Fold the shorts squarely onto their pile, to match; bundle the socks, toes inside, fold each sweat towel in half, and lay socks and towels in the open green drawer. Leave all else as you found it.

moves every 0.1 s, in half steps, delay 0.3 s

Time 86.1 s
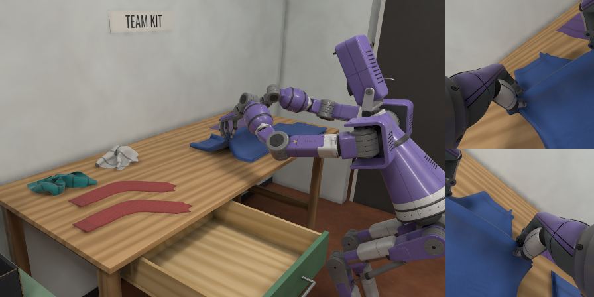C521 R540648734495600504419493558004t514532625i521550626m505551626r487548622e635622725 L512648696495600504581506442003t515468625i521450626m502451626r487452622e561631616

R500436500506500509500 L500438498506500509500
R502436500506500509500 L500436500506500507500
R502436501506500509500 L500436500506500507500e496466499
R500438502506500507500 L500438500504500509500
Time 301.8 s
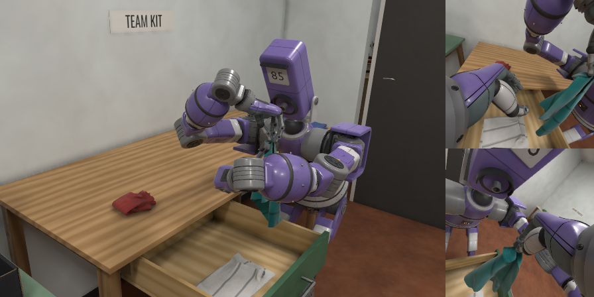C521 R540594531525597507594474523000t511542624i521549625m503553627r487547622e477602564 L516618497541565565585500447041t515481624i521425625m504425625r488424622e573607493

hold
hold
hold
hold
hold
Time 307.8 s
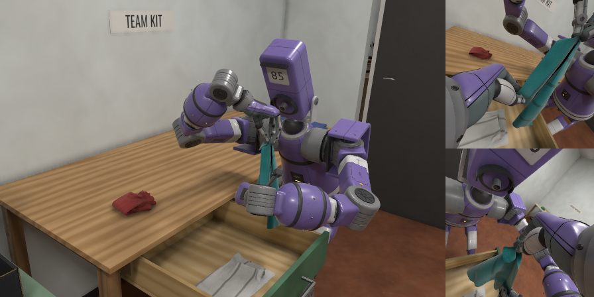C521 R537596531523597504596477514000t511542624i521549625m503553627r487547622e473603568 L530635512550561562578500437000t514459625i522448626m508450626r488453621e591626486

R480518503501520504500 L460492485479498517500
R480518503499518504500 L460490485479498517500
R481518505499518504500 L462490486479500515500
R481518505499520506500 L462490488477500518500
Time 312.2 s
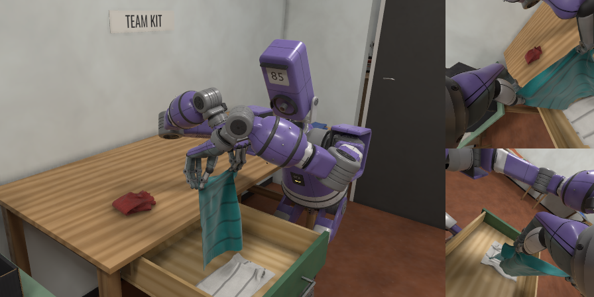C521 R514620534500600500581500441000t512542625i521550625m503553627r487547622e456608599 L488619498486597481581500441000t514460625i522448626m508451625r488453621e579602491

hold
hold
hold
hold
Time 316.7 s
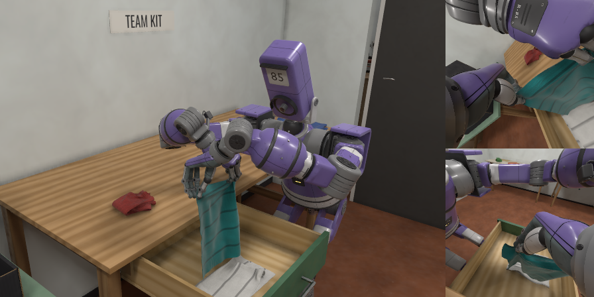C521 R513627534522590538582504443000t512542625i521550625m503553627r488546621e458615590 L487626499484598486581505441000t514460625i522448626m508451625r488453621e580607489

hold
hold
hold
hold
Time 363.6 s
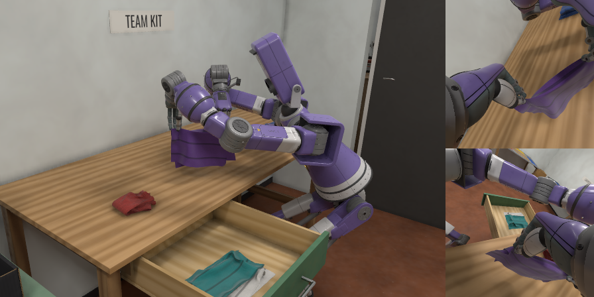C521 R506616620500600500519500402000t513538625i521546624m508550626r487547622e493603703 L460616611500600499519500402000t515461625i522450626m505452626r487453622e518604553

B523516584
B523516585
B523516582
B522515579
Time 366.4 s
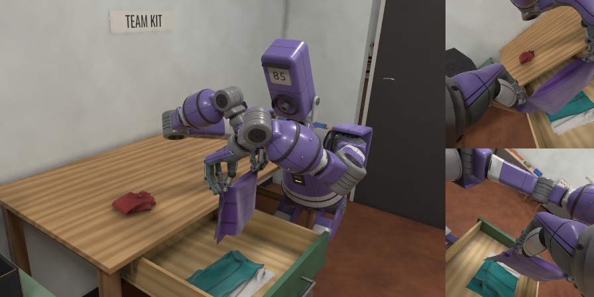C521 R531616527500600500582500442000t512538624i521544623m508551627r487547622e462603583 L504616489500600500582500442000t516460624i522449626m505453626r487453622e582604489

hold
hold
hold
hold
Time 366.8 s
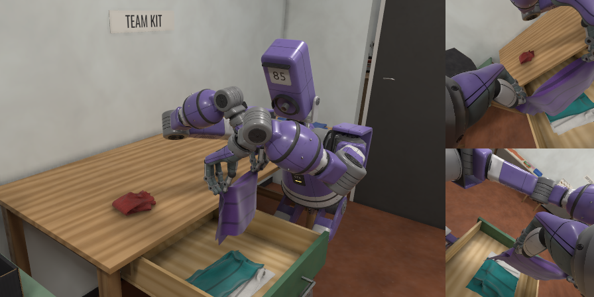C521 R531616527500600500582500442000t512538624i521544623m508551627r487547622e462603583 L504616489500600500582500442000t516460624i522449626m505453626r487453622e582604489

hold
hold
hold
hold
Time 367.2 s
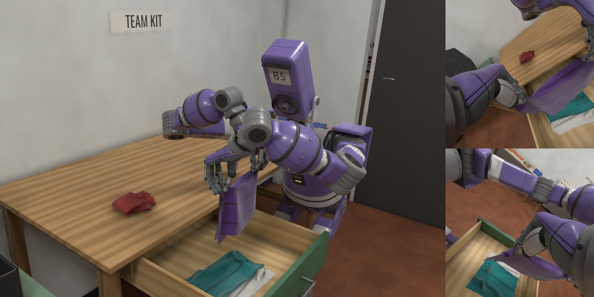C521 R531616527500600500582500442000t512538624i521544623m508551627r487547622e462603583 L504616489500600500582500442000t516460624i522449626m505453626r487453622e582604489

hold
R500508498495500503500 L500496498497500503500
R499516496489500507500 L500492498491500506500
R498526492482500512500 L499488496484500512500
R497534488479500515500 L499486496481502515500
R494538483475502518500 L498484492479502515500
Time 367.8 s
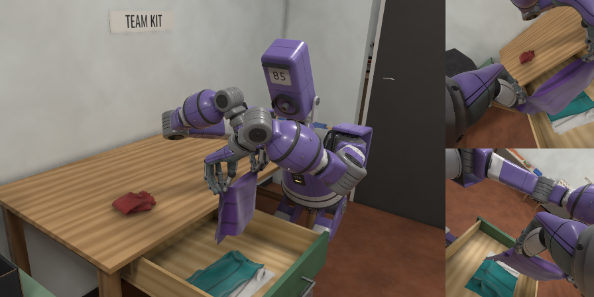C521 R530618526497600495582500442000t512538624i521544624m508551627r487547622e462603584 L503615488497600495582500442000t516460624i522449626m505453626r487453622e583604489

R492536481475502518500 L498484492479502515500
R490534482475500516500 L499484494479500515500
R489534480475500516500 L499484494479500515500
R486534476475500518500 L497484495479500515500
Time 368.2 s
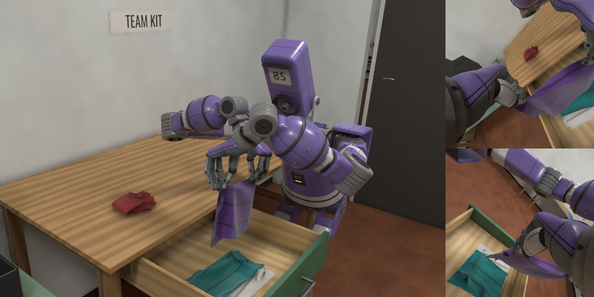C521 R529625523485597480581500442000t512538624i521544624m508551626r487547622e461606586 L503612486487598482581500441000t516460624i522449626m505453626r487453622e587603488

R484534475475500518500 L498484492479502515500
R481532472475500518500 L499486494479500515500
R481532470477500518500e496516507 L496486493479500517500
R478528466477500518500 L496486493479500517500
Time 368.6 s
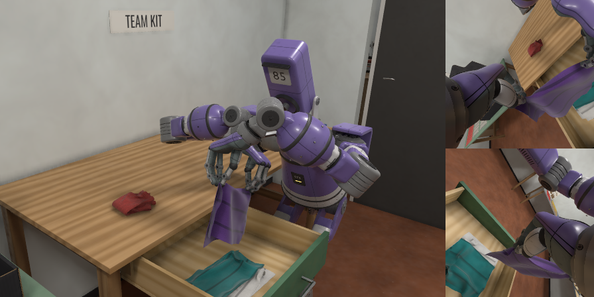C521 R525633516473588462581500442000t512538624i521544624m508551627r487547622e459610587 L502608484476591466581500441000t516460624i522449626m505453626r487453622e591604486

R477526464475500518500 L498486492479500515500e519500495
R475522465475500518500 L499486494479500515500e519500495
R475520463475500516500 L497486495479500515500e522500497
R472518459475500518500 L498486492479500515500e518506496
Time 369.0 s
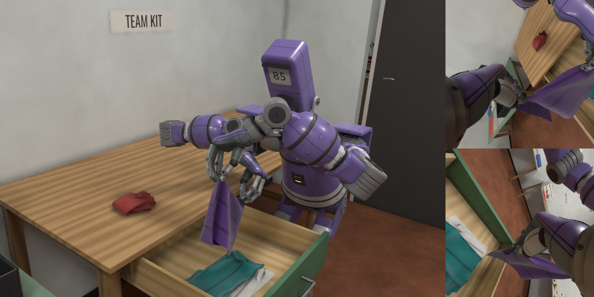C521 R520638509462576448581500441000t512538624i521544623m508551627r487547622e459614588 L501605482466581452581500441000t516460624i522449626m505453626r487453622e595605485

R472518457475500518500 L496484493479500515500e516508496
R471522455475500518500 L498492490481500515500e516510496
R469510454475500518500 L496482493479502517500
R475510465481500515500 L499490496482500512500
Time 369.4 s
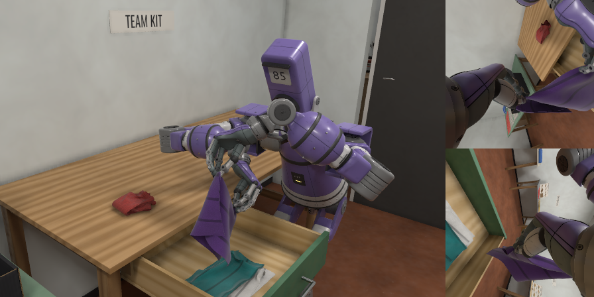C521 R515642501454563438581500441000t512538624i521544623m508551627r487547622e459621589 L500603480459571442581500442000t516460624i522449626m505453625r487453622e599606484

R481508472486500509500 L499496496488500509500
R488504484
hold
R500498500498500500500
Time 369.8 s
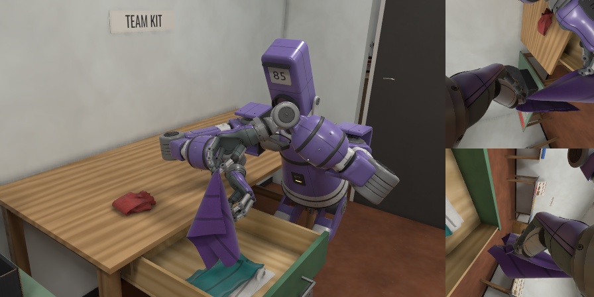C521 R509643492448548429581500441000t512538624i521544623m508551627r487547622e459626589 L499599479452558434581500441000t516460624i522449626m505453625r487453622e602607484

hold
hold
hold
Rt507532485i498486492m497487493r500501500
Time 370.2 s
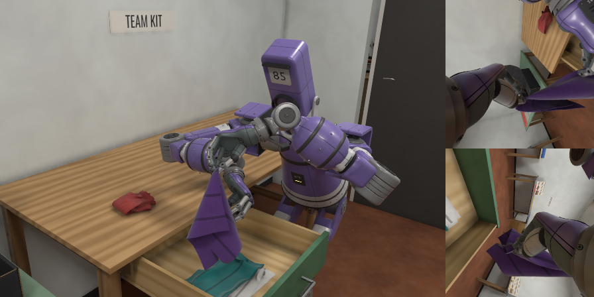C521 R508643492448547428581500441000t512538624i521544623m508551627r487547622e459626589 L499599479452558434581500441000t516460624i522449626m505453625r487453622e602607484

Rt505518492i499498498m496497496r500508501
Rt504496499i502519503m498514500r500516501 L500500500498500500500
Rt504481501i502526503m501518499r499521500
Rt504477502i501521502m501514499r501515500
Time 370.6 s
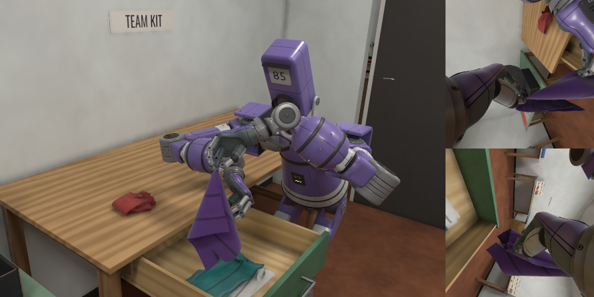C521 R508643492448547428581500441000t511542623i520545623m502553626r487552622e459626589 L499599479452558434581500441000t516460624i522449626m505453625r487453622e602607484

Rt501485501i499515500m501510499r501508499
Ri499507500r501505499
Rm500503500
hold
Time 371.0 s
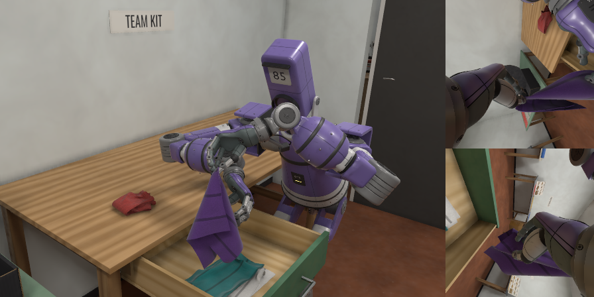C521 R508643492448547428581500441031t515522624i522568625m504569625r488569622e459626589 L499599479452557434581500441000t516460624i522449626m505453625r487453622e602607484

hold
hold
hold
hold
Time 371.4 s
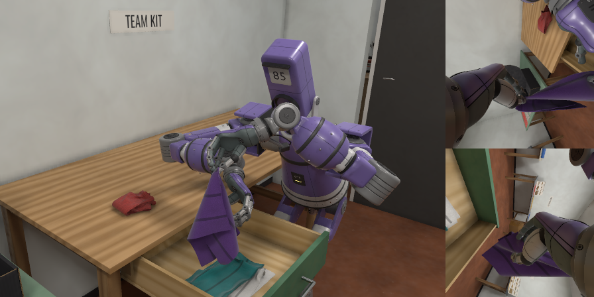C521 R508643492448547428581500441036t515521624i521571625m504572625r488572621e459626589 L499599479452557434581500441000t516460624i522449626m505453625r487453622e603607484

hold
hold
hold
hold
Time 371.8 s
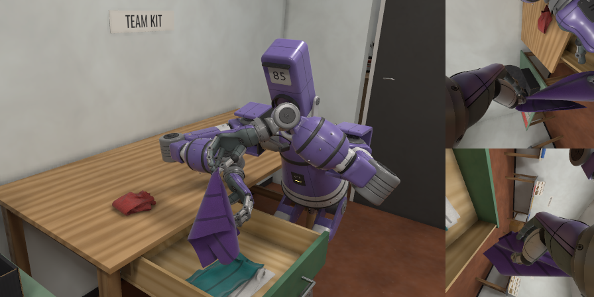C521 R508643492448547428581500441036t515521624i521571625m504572625r488572621e459626589 L499599479452557434581500441000t516460624i522449626m505453625r487453622e603607484

hold
hold
hold
hold
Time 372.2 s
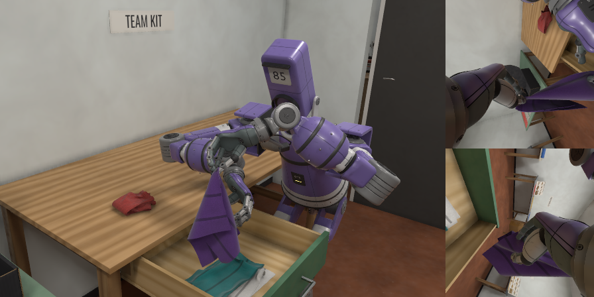C521 R508643492448547428581500441036t515521624i521571625m504572625r488572621e459626589 L499599479452557434581500441000t516460624i522449626m505453625r487453622e603607484

hold
hold
hold
hold
hold
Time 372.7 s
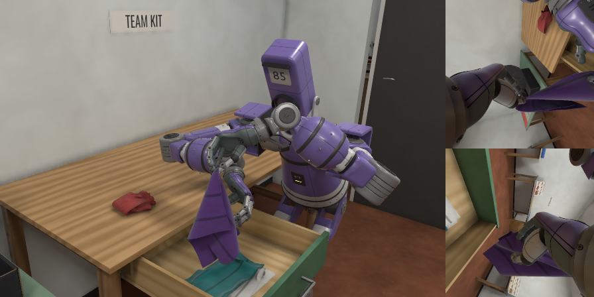C521 R508643492448547428581500441036t515521624i521571625m504572625r488572621e459626589 L499599479452557434581500441000t516460624i522449626m505453625r487453622e603607484

R508500506
R513500511497500503500
R523498519495500505500
R528498524493500506500
R531496528493500506500
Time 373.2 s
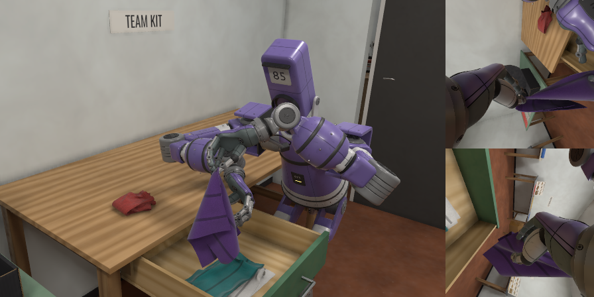C521 R510643493448546428581500441036t515521624i521571625m504572625r488572621e459627589 L499599479452557434581500441000t516460624i522449626m505453625r487453622e603607484

R531496526493500506500
R525498521495500503500
R518500514495500503500
R510500508
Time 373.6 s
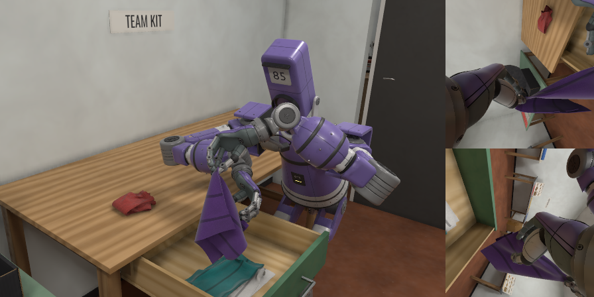C521 R516642498446540426581500441036t515521624i521572625m504573625r488572621e460629588 L499599479452557434581500441000t516460624i522449626m505453625r487453622e603607484

R503500503m500499500
Ri500501500
Rm501498500
hold
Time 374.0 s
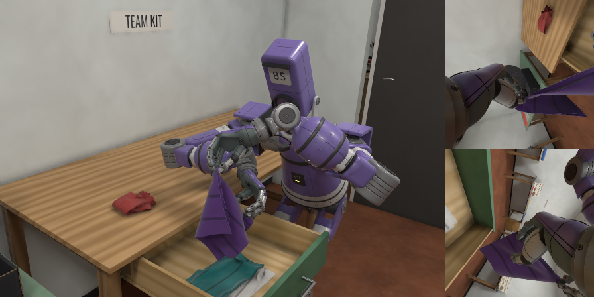C521 R518641500446537425581500441036t515521624i521571625m504573625r488572621e461631587 L499599479452557434581500441000t517460624i522449626m505453625r487453622e603607484

Ri500502500
hold
hold
Ri500502501
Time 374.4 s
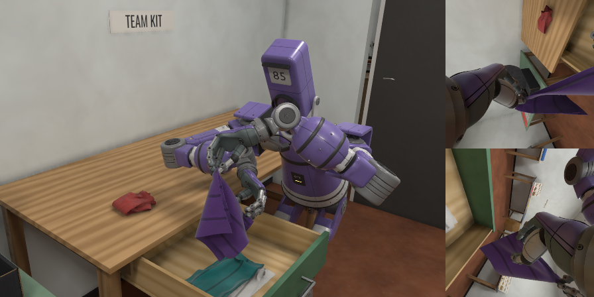C521 R518641500446537425581500441036t515521624i521571625m504572626r488572621e461630587 L499599479452557434581500441000t517460624i522449626m505453625r487453622e603607484

hold
Ri500502501
Rm500498499
Ri500502500
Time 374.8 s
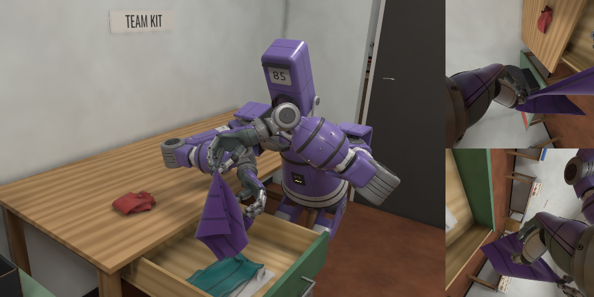C521 R518641500446537425581500441036t515521624i521572626m504573626r488572621e461630587 L499599479452557434581500441000t517460624i522449626m505453625r487453622e603607484

hold
hold
hold
hold
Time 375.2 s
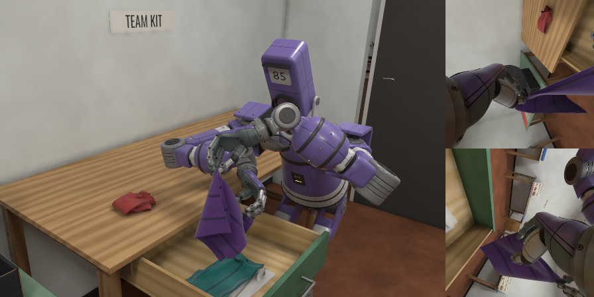C521 R518641500446537425581500441036t515521624i521572626m504572625r488572621e461630587 L499599479452557434581500441000t517460624i522449626m505453625r487453622e603607484

Ri500501500
hold
hold
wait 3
Ri500508500m500496500
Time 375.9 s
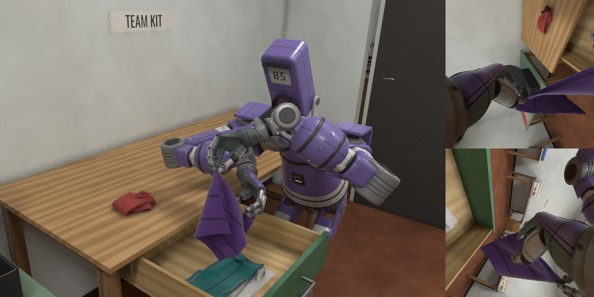C521 R518641500446537425581500441036t515521624i521572626m504572625r488572621e461630587 L499599479452557434581500441000t517460624i522449626m505453625r487453622e603607484

Ri500514500
Ri500514500
Ri499510501
Ri500506500
Ri500505500m500499500
Ri500505500
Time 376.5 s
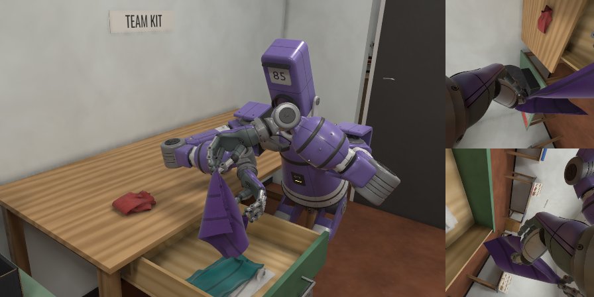C521 R518641500446538425581500441041t515521624i521587626m504568625r488572621e461631587 L499599479452557434581500441000t517460624i522449626m505453625r487453622e603607484

hold
Ri500503500
Ri500504500
Ri500504500
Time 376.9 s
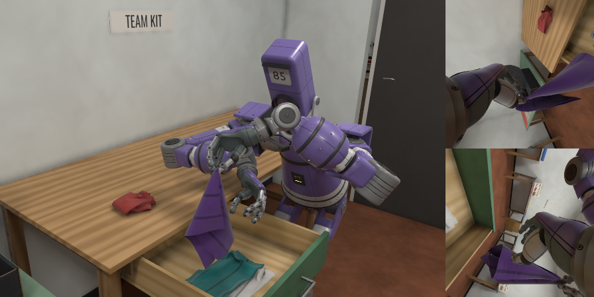C521 R518641500446538425581500441044t515521624i521594626m504567625r488572621e461631587 L499599479452557434581500441000t517460624i522449626m505453625r487453622e603607484

Ri500504499
Ri500504499
hold
Ri500502500
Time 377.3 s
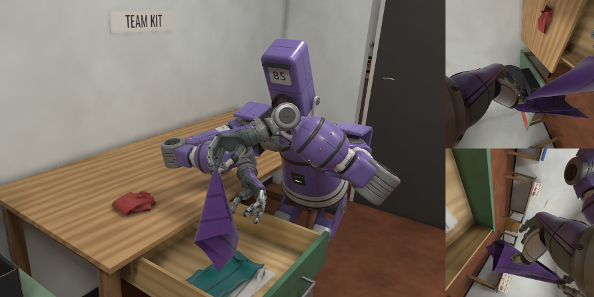C521 R518641500446538425581500441047t515521624i521598626m504567625r488572621e461630587 L499599479452557434581500441000t517460624i522449626m505453625r487453622e603607484

hold
hold
hold
hold
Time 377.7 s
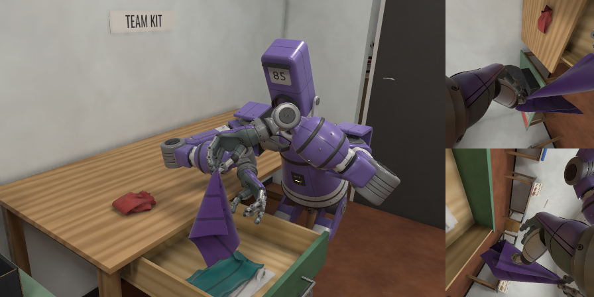C521 R518641500446537425581500441048t515521624i521601625m504567625r488572621e461630587 L499599479452557434581500441000t517460624i522449626m505453625r487453622e603607484

hold
hold
hold
hold
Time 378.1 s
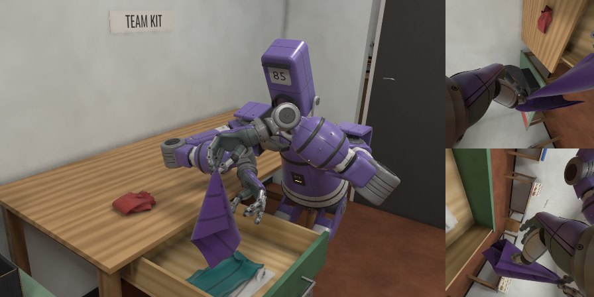C521 R518641500446538425581500441048t515521624i521601625m504567625r488572621e461630587 L499599479452557434581500441000t517460624i522449626m505453625r487453622e603607484

hold
hold
hold
hold
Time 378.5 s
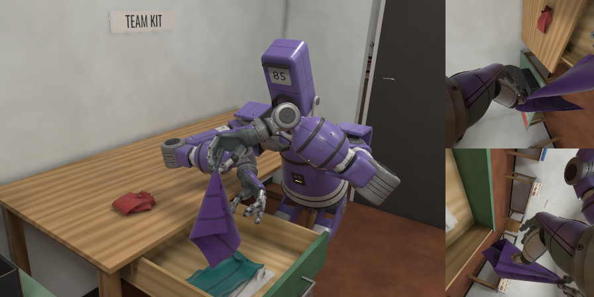C521 R518641500446538425581500441048t515521624i521601625m504567625r488572621e461630587 L499599479452557434581500441000t517460624i522449626m505453625r487453622e603607484

hold
hold
hold
hold
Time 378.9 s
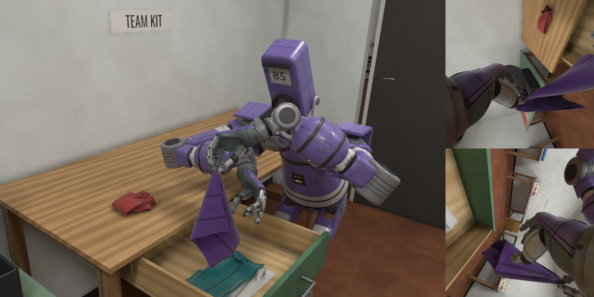C521 R518641500446538425581500441048t515521624i521601625m504567625r488572621e461630587 L499599479452557434581500441000t517460624i522449626m505453625r487453622e603607484

hold
hold
hold
hold
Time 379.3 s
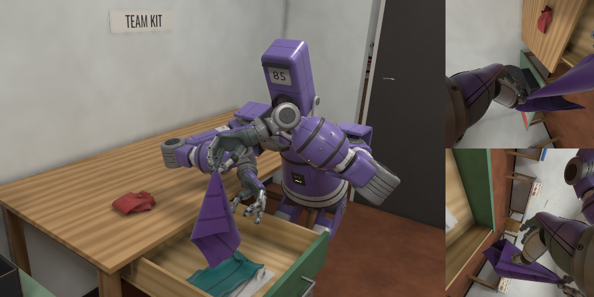C521 R518641500446538425581500441048t515521624i521601625m504567625r488572621e461630587 L499599479452557434581500441000t517460624i522449626m505453625r487453622e603607484

hold
hold
hold
hold
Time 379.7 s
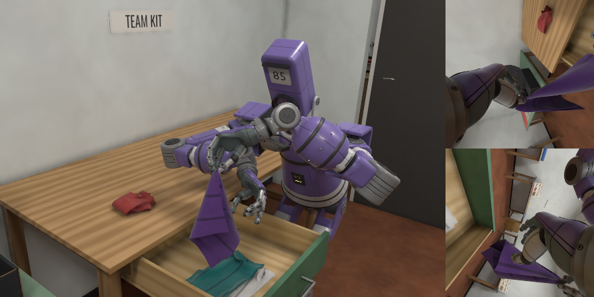C521 R518641500446538425581500441048t515521624i521601625m504567625r488572621e461630587 L499599479452557434581500441000t517460624i522449626m505453625r487453622e603607484

hold
hold
hold
hold
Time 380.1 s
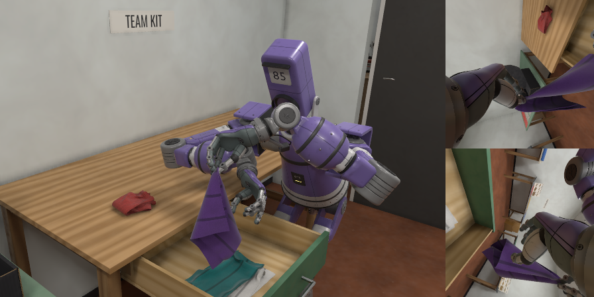C521 R518641500446538425581500441048t515521624i521601625m504567625r488572621e461630587 L499599479452557434581500441000t517460624i522449626m505453625r487453622e603607484

hold
hold
L500498500
R502492500e504508501 L500490500e490502502
R502476500e513520503 L500474502e481502505
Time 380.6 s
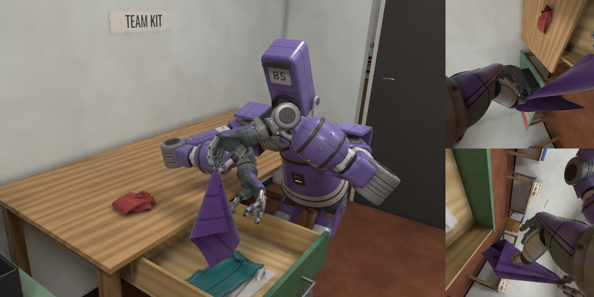C521 R518641500446538425581500441048t515521624i521601625m504567625r488572621e461630587 L499599479452557434581500441000t517460624i522449626m505453625r487453622e603607484

R500458502e520518506 L500458502e477492507
R500450502e522508505 L500448502e478480509
R500444500e521498503 L500444500e478472511
R500448498e521496501 L500448500e480472511
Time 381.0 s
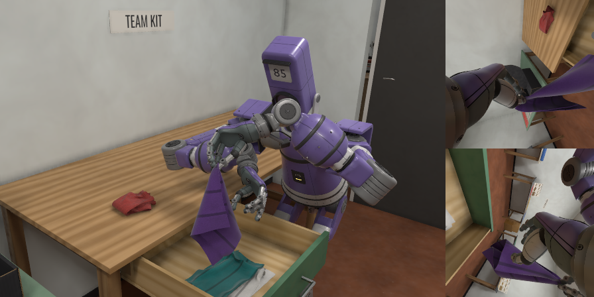C521 R518636500446538425581500441048t515521624i521601625m504567625r488572621e463633587 L499594479452557434581500441000t517460624i522449626m505453625r487453622e599607485

R500456498e521496503 L500456498e484474510
R500470500e521500510 L498470499e488482509
Re518512508 Le491498506
R500500500500500500500 L498502499
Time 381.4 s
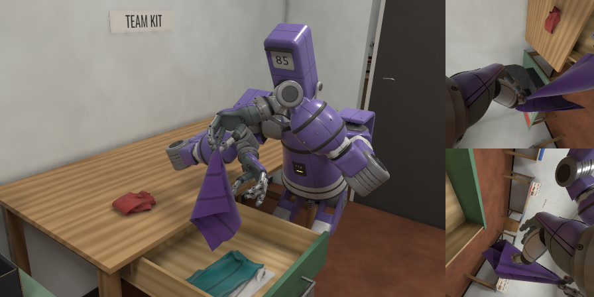C521 R518625500446538425581500441048t515521624i521601625m504567625r488572621e468632588 L499582479452557434581500441000t517460624i522449626m505453625r487453622e595601487

hold
L500498500
hold
R500498500
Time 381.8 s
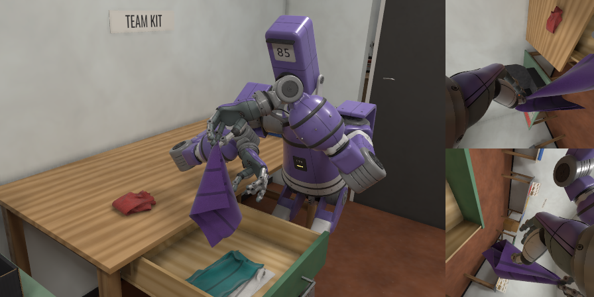C521 R518624500446538425581500441048t515521624i521601625m504567625r488572621e470634589 L499582479452557434581500441000t517460624i522449626m505453625r487453622e594601488

hold
hold
hold
R493496512505500495500i500496500m500505500 L502496500
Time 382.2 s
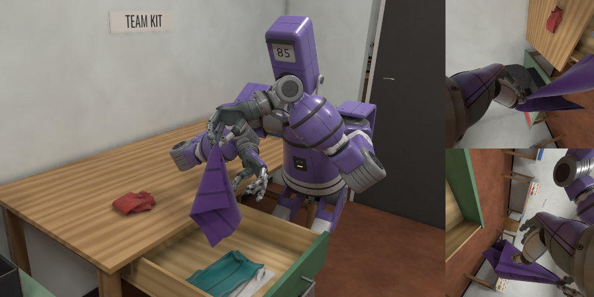C521 R518624500446538425581500441048t515521624i521601625m504567625r488572621e470633589 L499582479452557434581500441000t517460624i522449626m505453625r487453622e594601488

R485494524512502489500i500490500 L503492497
R474490537521502483500i500489500 L507488496
R467486543526502480500i500489499 L507486496
R463486545530504477500i500489500 L510484498
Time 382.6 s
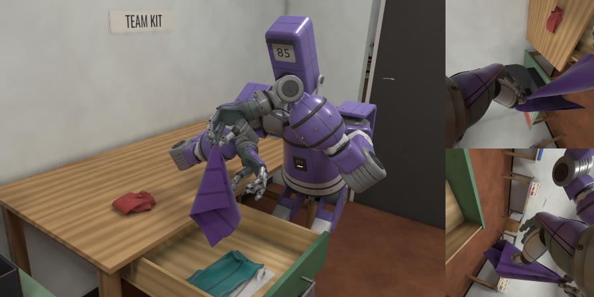C521 R516624504447545428581499441046t515521624i521594626m504572625r488573621e469632590 L499580478452557434581500441000t517460624i522449626m505453625r487453622e594600488

R463486545529504475500i500488500 L510484498
R465486543529504475500t500498500i500487500 L510484498
R468486538529502475500t500503500i500499500m500499500 L510484498
R471488533529502475500t501514497i500497499m500496499 L512482499
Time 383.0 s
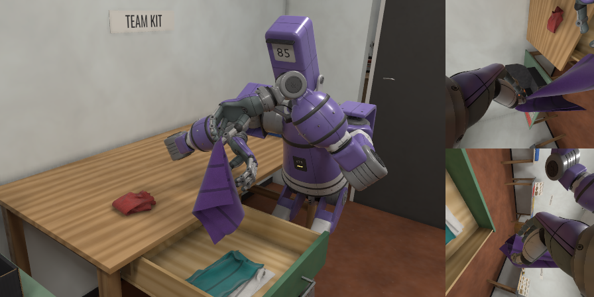C521 R510622512454564438579498439040t515521624i521581625m504572625r488573621e463625597 L501578478452557434581500441000t517460624i522449626m505453625r487453622e595599487

R470490530529504475500t500501500i500497500m501500500 L512482499
R474490522530504477500t500505499i500492499m500498499 L512482499
R477490518530504477500t500493502i500497501m500502501 L512484499
R482488512529504475500t500495501 L512484499
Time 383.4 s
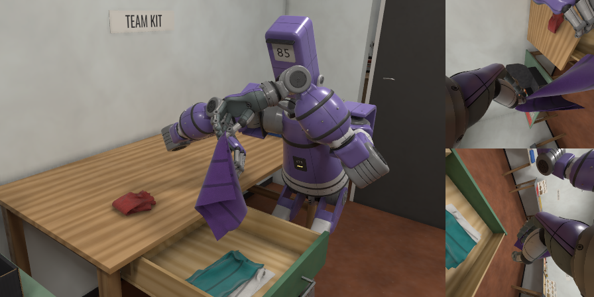C521 R504620520466582454578497437028t515529623i521575625m504570625r488573621e460619602 L503574478452557434581500441000t517460624i522449626m505453625r487453622e596597487

R485490508527506473500 L512484499500502500500
R486490501524506472500m500501500 L513482501500504500500
R483490498522508470500 L515480501500504500500
R483492498520510473500 L517480502500504500500
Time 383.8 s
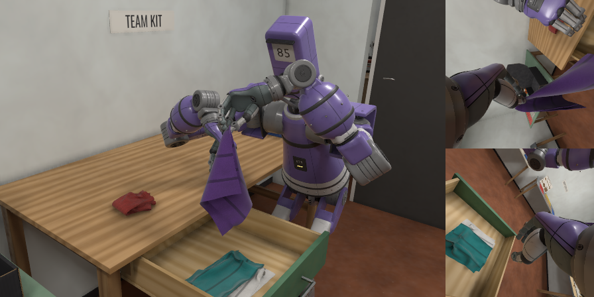C521 R500618524484596476575496433035t515522624i521572626m504572626r488573621e459616601 L506570478451557434580500440000t516460624i522449626m505453625r487453622e597595487

R485492495522510472500 L520482506500506500500
R484492493522510470500 L520482508500506500500
R481492490522510470500 L520480508500506500500
R481494490520510473500 L520480508502506500500
